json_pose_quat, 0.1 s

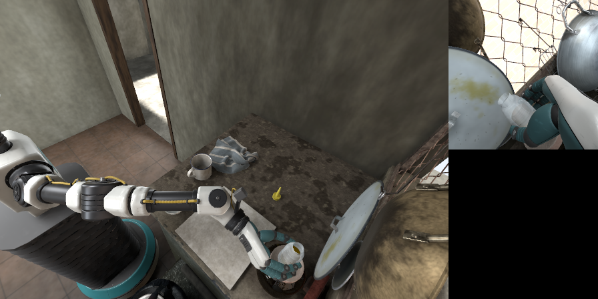R 388 -913 168, 61 -76 -25, -78 -63 1, 38, tips 16 19 124, 21 71 126, 4 73 125, -12 73 121, -28 68 109. Camera 142 -876 707, 53 44 -72, 67 -74 4
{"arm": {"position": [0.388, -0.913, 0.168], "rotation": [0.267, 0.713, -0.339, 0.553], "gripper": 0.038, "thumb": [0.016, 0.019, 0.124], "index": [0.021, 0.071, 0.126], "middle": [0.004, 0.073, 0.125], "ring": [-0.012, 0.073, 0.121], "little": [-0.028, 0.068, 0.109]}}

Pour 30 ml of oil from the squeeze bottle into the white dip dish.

{"arm": {"position": [0.386, -0.911, 0.169], "gripper": 0.023, "thumb": [0.016, 0.033, 0.122], "index": [0.021, 0.063, 0.124], "middle": [0.004, 0.068, 0.124], "ring": [-0.012, 0.071, 0.121]}}
